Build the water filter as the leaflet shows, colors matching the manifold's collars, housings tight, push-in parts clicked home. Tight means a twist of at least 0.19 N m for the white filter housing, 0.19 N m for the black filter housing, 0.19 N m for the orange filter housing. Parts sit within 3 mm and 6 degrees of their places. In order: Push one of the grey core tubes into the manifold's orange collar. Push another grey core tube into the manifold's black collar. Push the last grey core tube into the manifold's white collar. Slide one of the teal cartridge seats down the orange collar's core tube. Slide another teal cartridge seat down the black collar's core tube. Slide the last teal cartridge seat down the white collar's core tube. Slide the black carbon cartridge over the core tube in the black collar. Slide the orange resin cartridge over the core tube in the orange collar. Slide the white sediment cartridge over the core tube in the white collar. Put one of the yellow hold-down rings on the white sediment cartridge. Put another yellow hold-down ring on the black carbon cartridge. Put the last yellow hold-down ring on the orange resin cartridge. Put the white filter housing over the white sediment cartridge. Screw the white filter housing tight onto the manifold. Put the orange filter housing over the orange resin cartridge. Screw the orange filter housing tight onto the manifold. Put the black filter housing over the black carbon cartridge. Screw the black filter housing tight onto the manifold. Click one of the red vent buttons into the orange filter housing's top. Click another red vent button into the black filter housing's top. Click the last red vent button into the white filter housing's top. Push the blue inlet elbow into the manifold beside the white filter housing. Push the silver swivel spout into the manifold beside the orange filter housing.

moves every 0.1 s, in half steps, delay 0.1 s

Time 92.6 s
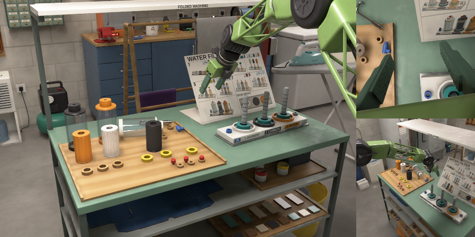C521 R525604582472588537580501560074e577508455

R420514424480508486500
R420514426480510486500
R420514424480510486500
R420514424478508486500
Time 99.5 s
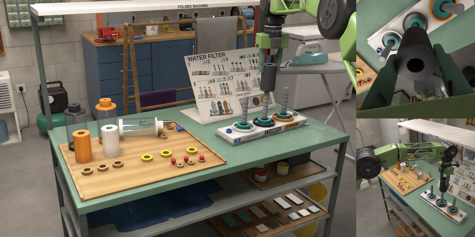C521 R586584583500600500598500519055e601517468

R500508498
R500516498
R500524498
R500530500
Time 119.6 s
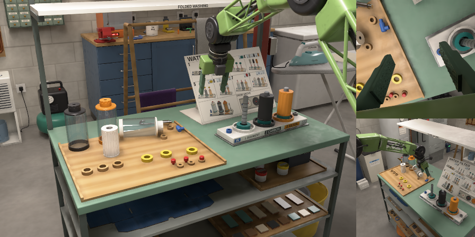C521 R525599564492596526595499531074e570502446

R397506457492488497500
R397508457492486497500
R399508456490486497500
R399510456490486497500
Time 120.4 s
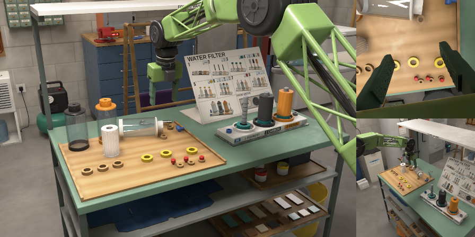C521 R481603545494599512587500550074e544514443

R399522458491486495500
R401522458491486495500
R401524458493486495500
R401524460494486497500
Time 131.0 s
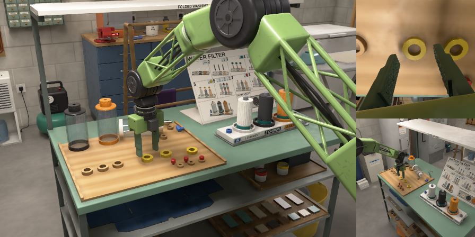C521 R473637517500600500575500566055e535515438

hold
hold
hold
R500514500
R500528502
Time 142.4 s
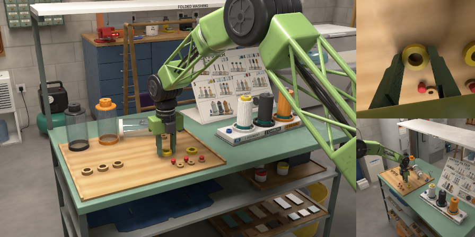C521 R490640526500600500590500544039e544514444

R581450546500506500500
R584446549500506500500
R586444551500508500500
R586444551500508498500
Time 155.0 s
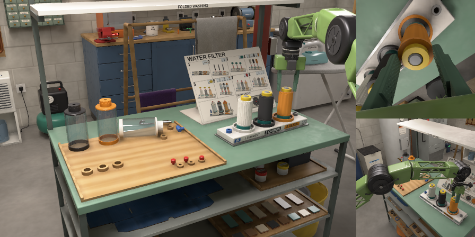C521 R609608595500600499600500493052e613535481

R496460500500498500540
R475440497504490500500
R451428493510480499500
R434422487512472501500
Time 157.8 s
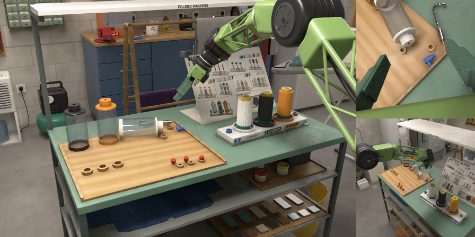C521 R496605572438578506511500599092e571522464

R415550475499468514500
R434546483499478510500
R457540491499488508500
R479522494
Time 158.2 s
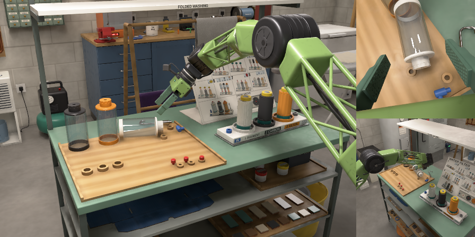C521 R478615567431572492489500599092e563535470

hold
R502498498500500500500
R502500500
hold
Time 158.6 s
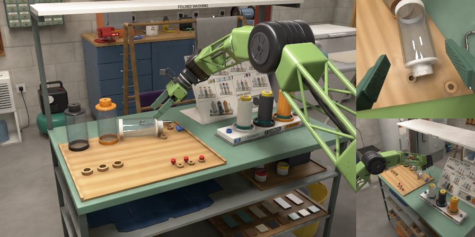C521 R476618567430571491487500599092e561537471

hold
R492518499
R486538499
R480554498500498500500
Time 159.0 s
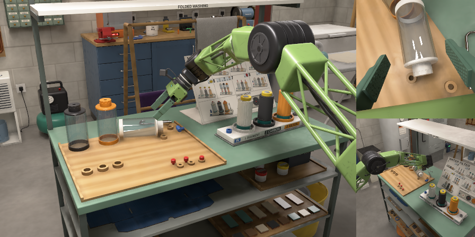C521 R475619567430571491487500599092e561538471

R482552498
R482552498
R482548498
R486536498
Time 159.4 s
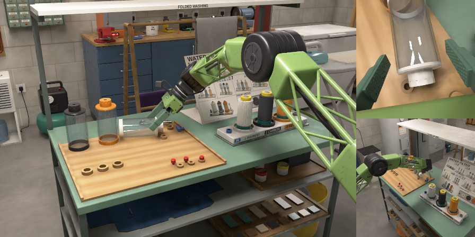C521 R471632566430571490486500599092e557546474

R490526497
R494514499
hold
R500500500
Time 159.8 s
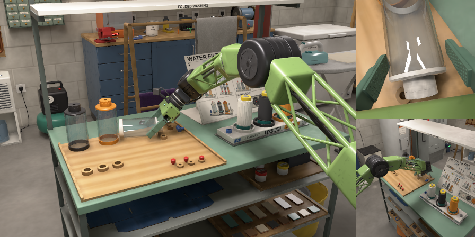C521 R469637566430571490486500599092e556548474

R500500500500500500469
R500500500
hold
hold
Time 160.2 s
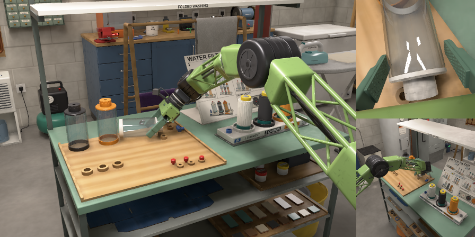C521 R469637566430571490486500599083e556548474

hold
hold
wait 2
R500490500
R504478502500500498500
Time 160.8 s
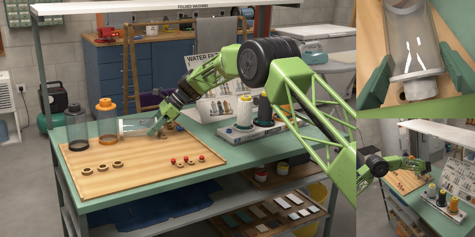C521 R469637566430571490486500599073e556548474

R526458501501500488500
R552444500504498477500
R572438498505498469500
R580444499506500463500
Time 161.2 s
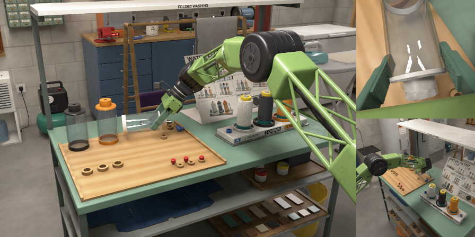C521 R476627566439578491485500599073e559539470

R582446499506500461500
R584444499506498461500
R587444501506498461500
R587446501506498461500
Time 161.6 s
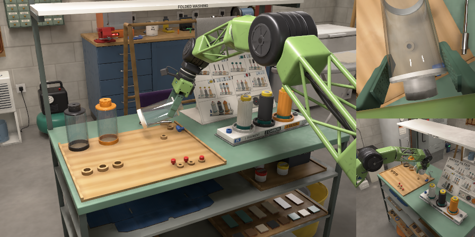C521 R491617566459591494485500599073e561531466

R587442501506500461500
R587442501506500461500
R587442501506498461500
R587440501506498461500
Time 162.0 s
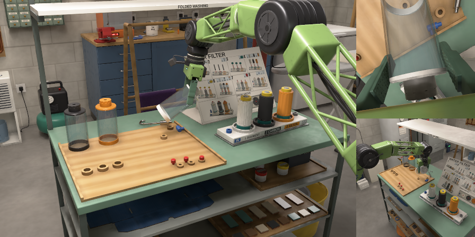C521 R510605566485599498484499599073e563523462

R587440501506500459500
R587438501506500459500
R587438501506498461500
R587440501506498461500
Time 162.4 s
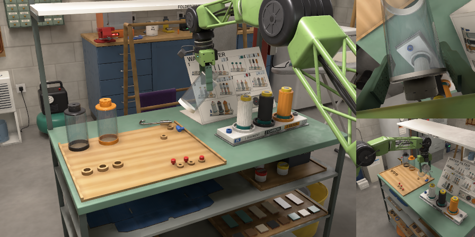C521 R530591566517599503483500599073e565517458

R585438501506500461500
R583440503506500461500
R585444505508498461500
R583450507508498461500
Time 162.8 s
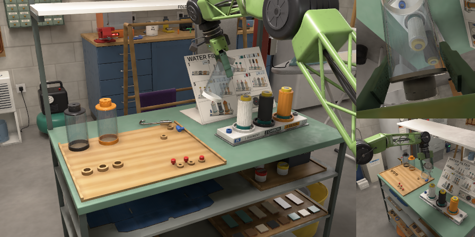C521 R548578567543590508482500598073e566513455

R580466512506498461500
R574486516506500463500
R558508516505500471500
R537522510504500479500
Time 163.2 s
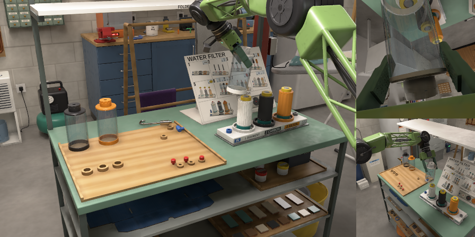C521 R563572569562577512481500598073e567513455

R517522506
hold
hold
hold
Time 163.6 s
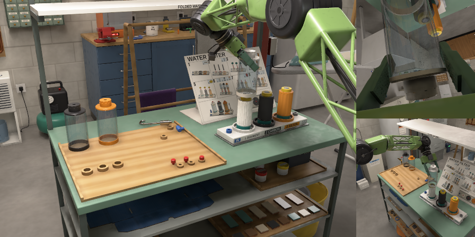C521 R568576570569571513481500598073e567514456

R498510498
R498518498
R498528500
R500534500
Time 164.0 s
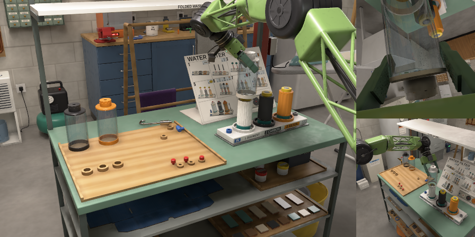C521 R568578570569571513481500598073e567514456

R500550500
R500560500
R498566500
R500566498
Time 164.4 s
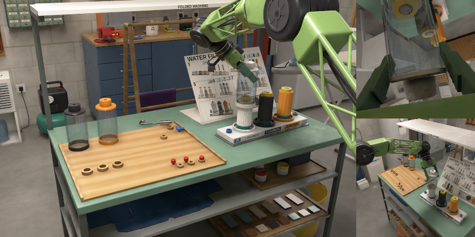C521 R568590570569571513481500598073e566517458

R500566498
R500566500
R498554500
R500538500
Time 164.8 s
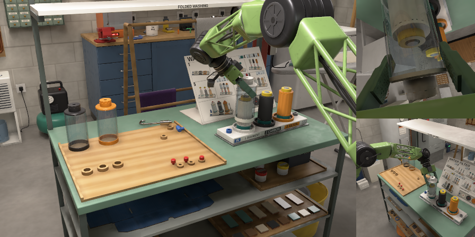C521 R567602570569571513481500598073e565520460

R500524500
R500516500
R500508500
hold
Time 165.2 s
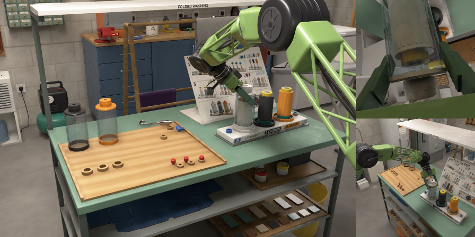C521 R567608570569571513481500598073e564522462

hold
R500512500
R500516500500500500519
hold
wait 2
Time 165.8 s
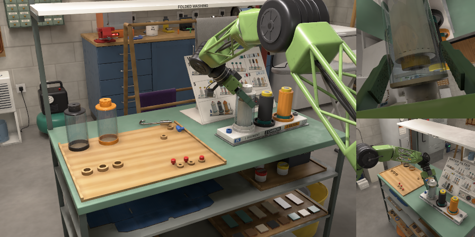C521 R567610570569571513481500598085e564523462

R500500500500498502500
R498502500499494508500
R498500500496490517500
R496500502493486525500
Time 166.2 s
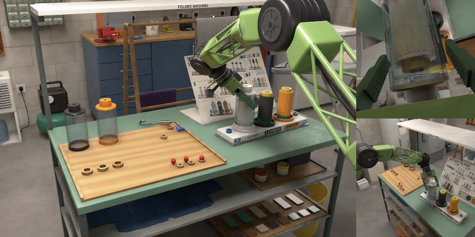C521 R567611570567573514479500598092e565522462

R494502503491484531500
R494498501491482533500
R494498501489480533500
R494500501487480534500
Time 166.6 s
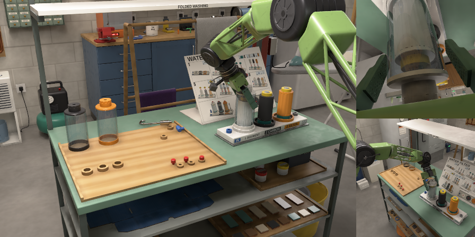C521 R566611571549585516468500595092e572515459

R492500499485480534500
R494498499485482534500
R494496497483482532500
R494498497483480530500
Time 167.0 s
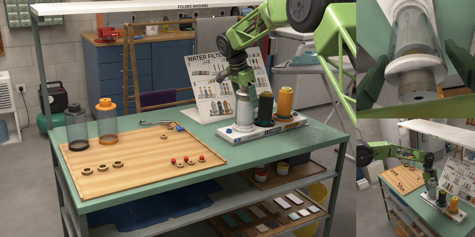C521 R564610570523597512453500588092e582511458

R493498495483480530500
R496496496485484526500
R498498498488490519500
R496500498493494511500
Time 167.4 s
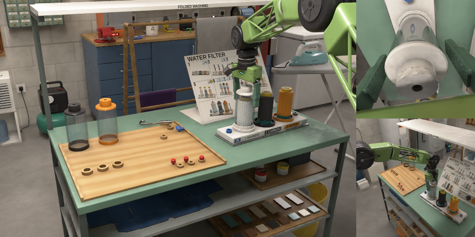C521 R563610570503600502442500582092e588512461

R500498498
hold
hold
R498500500500500500490
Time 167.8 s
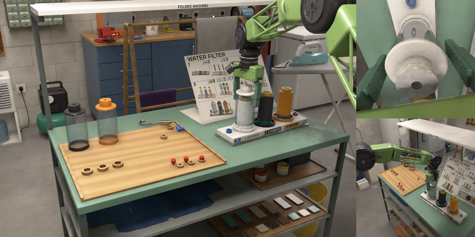C521 R563609569500600500441500581092e588512461

R498500500500500500470
R498500500
hold
hold
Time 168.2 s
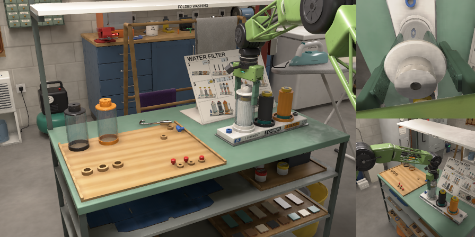C521 R563610569500600500441500581073e588513461

R500500500500506500500
R500500500500534500500
R500500500500564500500
R500500500500580500500
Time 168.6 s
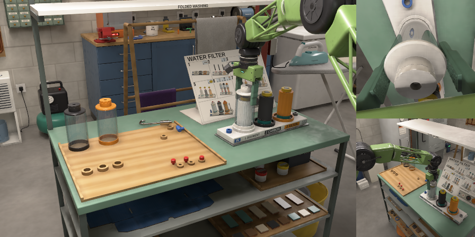C521 R563610569500600500455500590073e588513461

R500500500500582500500
R500500500500582500500
R500500500500582500500
R500500500500582500500
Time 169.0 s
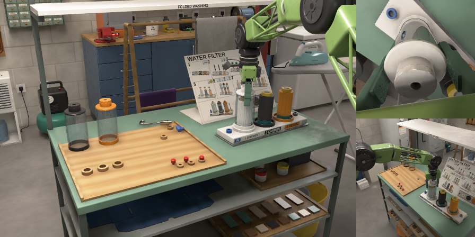C521 R563610569500600500515500599073e588513461

R500500500500582500500
R500500500500582500500
R500500500500582500500
R500500500500582500500
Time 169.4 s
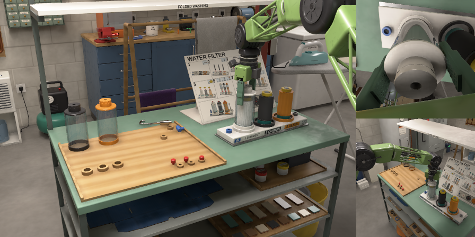C521 R563610569500600500569500572073e588513461

R500500500500582500500
R500500500500582500500
R500500500500582500500
R500500502500582500500
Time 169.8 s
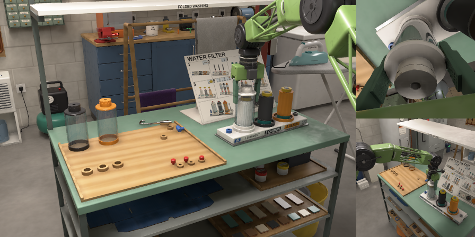C521 R563610569500600500599500512073e588513462

R500500502500582500500
R500500502500582500500
R500500500500582500500
R500500500500582500500
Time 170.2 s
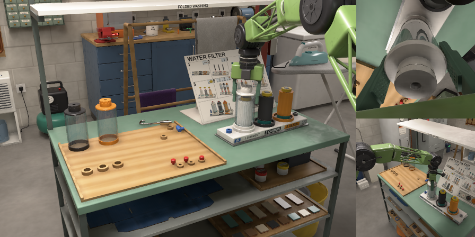C521 R563610569500600500592500460073e588513462

R500500502500582500500
R500500502500582500500
R500500502500582500500
R500500500500582500500
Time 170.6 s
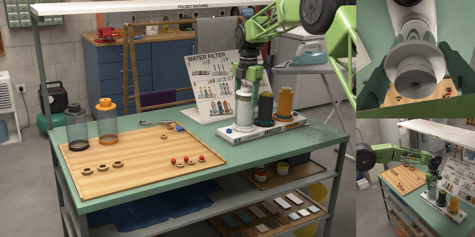C521 R563610569500600500552500414073e588513462

R500500500500582500500
R500500500500582500500
R502500500500582500500
R502500500500582500500
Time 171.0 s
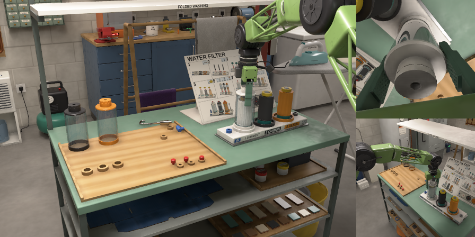C521 R563610569500600500486500401073e588513462

R500500500500582500500
R500500500500582500500
R500500500500582500500
R502500500500580500512
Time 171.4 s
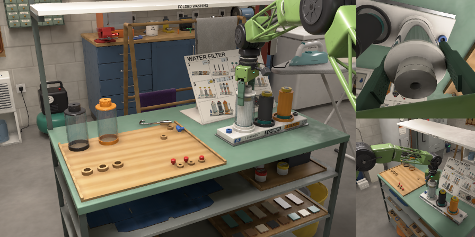C521 R563610569500600500431500427073e588513462

R502500500500556500500
hold
R498500500500504500500
R498500500500498500500
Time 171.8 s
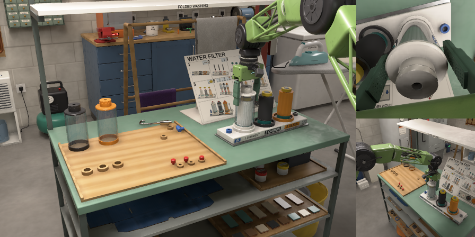C521 R563610569500600500415500447085e588513462

R500500500500472500500
R500500500500438500500
R500500500500420500500
R500500500500418500500
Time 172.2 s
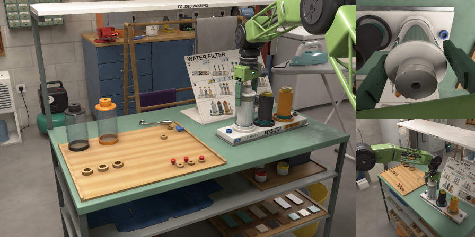C521 R563610569500600500435500424085e588513462

R500500500500418500500
R500500500500416500500
R500500500500416500500
R500500500500418500500
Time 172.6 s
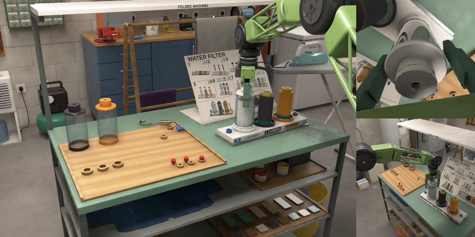C521 R563610569500600500491500400085e588513462

R500500500500418500500
R500500500500418500500
R500500500500418500500
R500500500500416500500
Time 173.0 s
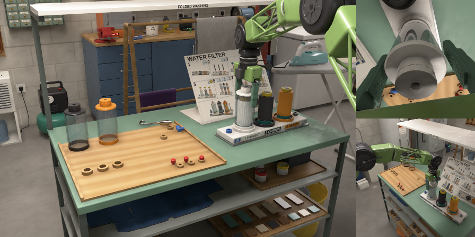C521 R563610569500600500550500413085e588513462

R500500500500416500500
R500500500500418500500
R500500500500418500500
R500500500500418500500
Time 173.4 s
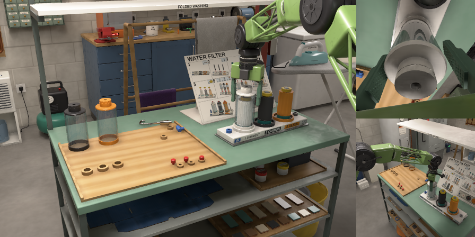C521 R563610569500600500591500459085e588513462

R500500500500418500500
R500500500500416500500
R500500500500416500500
R500500500500418500500
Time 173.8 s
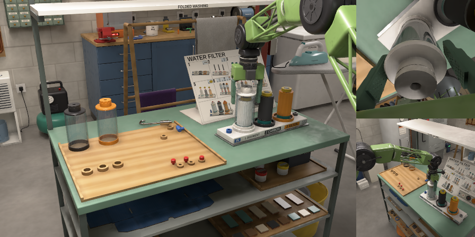C521 R563610569500600500596500527085e588513462

R500500500500418500500
R500500500500418500500
R500500500500416500500
R500500500500416500500
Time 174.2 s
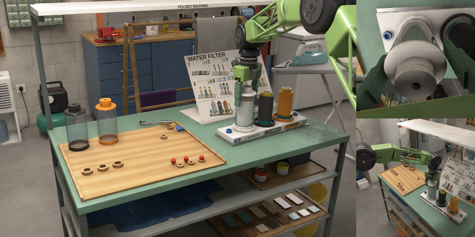C521 R563610569500600500569500572085e588513462

R500500500500418500500
R500500500500418500500
R500500500500418500500
R500500500500418500500
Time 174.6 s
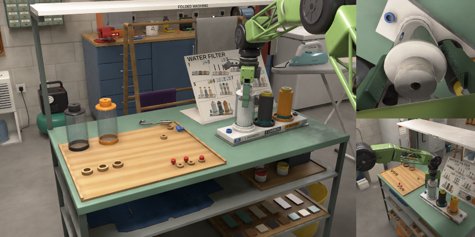C521 R563610569500600500514500599085e588513462

R500500500500416500500
R500500500500418500500
R500500500500446500500
R500500500500478500500
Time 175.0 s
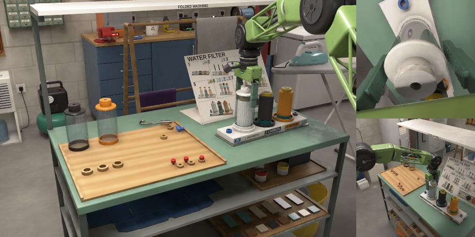C521 R563610569500600500454500589085e588513462

hold
R500500500500500500476
hold
hold
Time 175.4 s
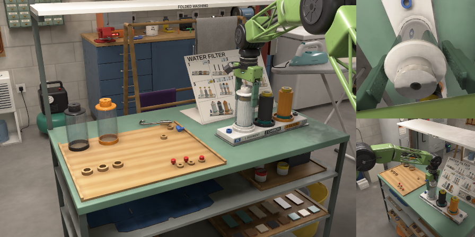C521 R563610569500600500452500588073e588513462

hold
hold
hold
R500500500500534500500
R500500500500570500500
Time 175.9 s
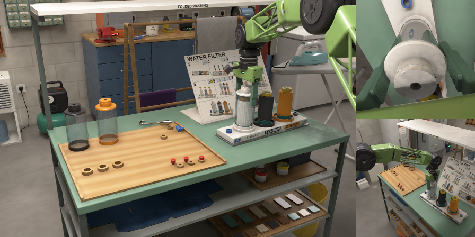C521 R563610569500600500455500589073e588513462

R500500500500584500500
R500500500500582500500
R500500500500582500500
R500500500500584500500
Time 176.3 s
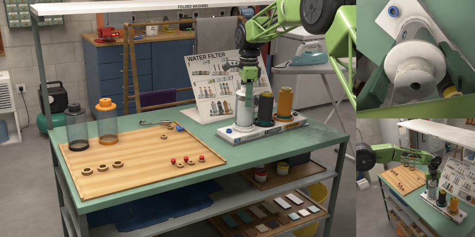C521 R563610569500600500514500599073e588513462

R500500500500584500500
R500500500500582500500
R500500500500582500500
R500500500500584500500
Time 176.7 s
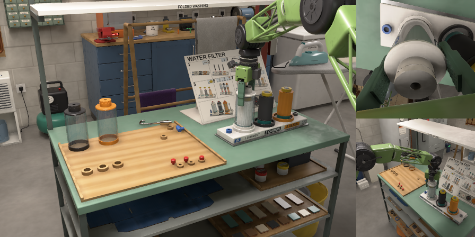C521 R563610569500600500569500573073e588513462

R500500500500584500500
R500500500500582500500
R500500500500582500500
R500500500500582500500
